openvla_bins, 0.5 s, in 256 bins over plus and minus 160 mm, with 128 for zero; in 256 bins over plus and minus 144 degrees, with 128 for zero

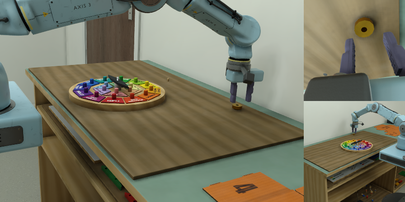R 247 -8 1087, -4 95 30, 95 -6 31, 41. Base. Camera 1126, 4 -95 -31

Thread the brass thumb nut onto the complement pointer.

127 141 140 128 128 128 0 128 128 128
